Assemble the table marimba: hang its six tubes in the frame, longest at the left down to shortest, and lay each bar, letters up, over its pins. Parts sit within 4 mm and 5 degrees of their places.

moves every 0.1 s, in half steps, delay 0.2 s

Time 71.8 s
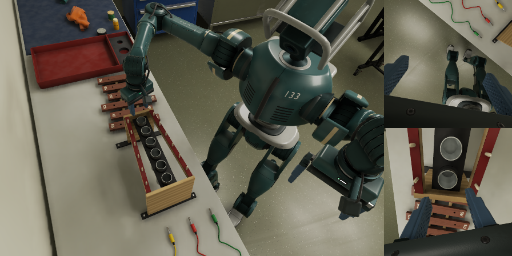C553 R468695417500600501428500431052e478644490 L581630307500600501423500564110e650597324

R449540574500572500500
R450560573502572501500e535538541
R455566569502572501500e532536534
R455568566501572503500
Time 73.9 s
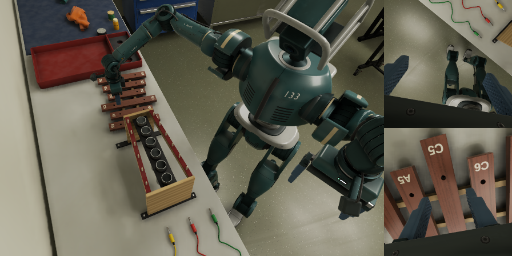C553 R433743467500600500465500594052e489653505 L581630307500600501423500564110e650597324

R513540502
R506536502
R502526501
R498514499
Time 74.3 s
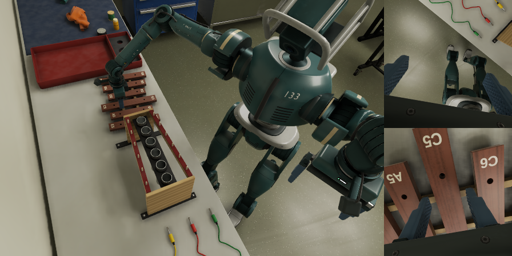C553 R436751467500600500465500594052e488653504 L581630307500600501423500564110e650597324

hold
hold
R502500501500498500476
hold
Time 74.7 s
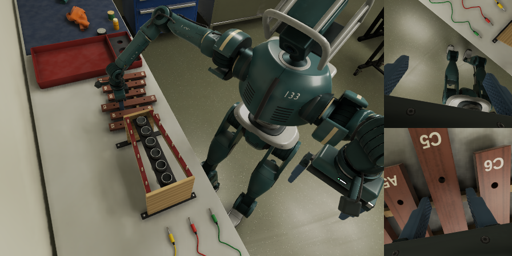C553 R436754467500600500465500594052e486653502 L581630307500600501423500564110e650597324

hold
hold
hold
hold
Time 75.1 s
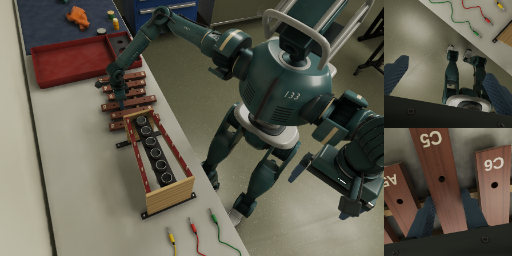C553 R436754467500600500464500593037e486653502 L581630307500600501423500564110e650597324

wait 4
R501476498
R501446498
R503414492
R508392481
R517384465
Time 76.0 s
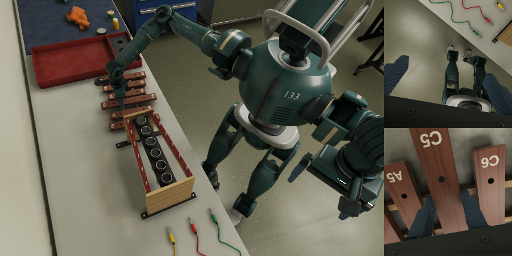C553 R437748467500600500464500593037e489653505 L581630307500600501423500564110e650597324

R522386450501498498500
R529396433
R538408417498498499500
R543420406498496499500
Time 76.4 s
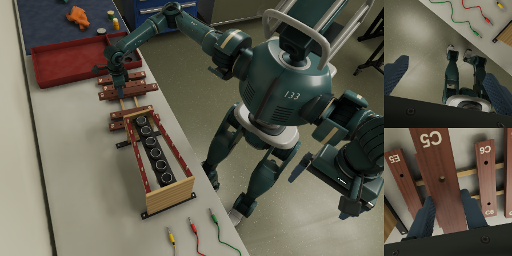C553 R440724460499600500463500593037e494653511 L581630307500600501423500564110e650597324

R544430397
R545442392501498498500
R549450390
R550458389500498500500
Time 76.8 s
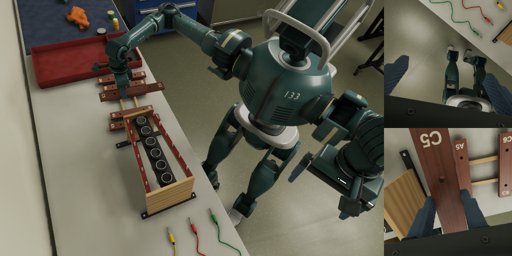C553 R449705440499600500462500592037e489651505 L581630307500600501423500564110e650597324

R551464387500496500500
R551468383e454468408
R551472383498498499500e459468401
R551474383e466472397
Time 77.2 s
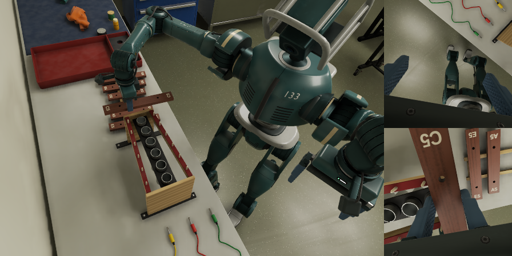C553 R460696416499600500460499592037e477647489 L581630307500600501423500564110e650597324

R553482384498496499500e475474388
R550482384
R553484381500498500500
R553492381500498500500
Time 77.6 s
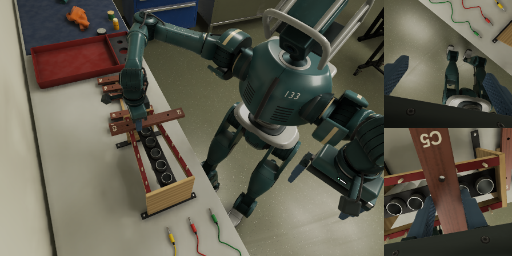C553 R472691390500600500458500591037e470640466 L581630307500600501423500564110e650597324

R550500384
R547514392498498499500
R544530404
R529538437499498502500
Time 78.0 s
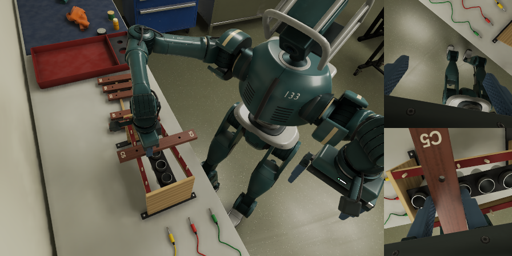C553 R484689364500600501457499590037e470637438 L581630307500600501423500564110e650597324

R510540471499498502500
R501526491
hold
hold
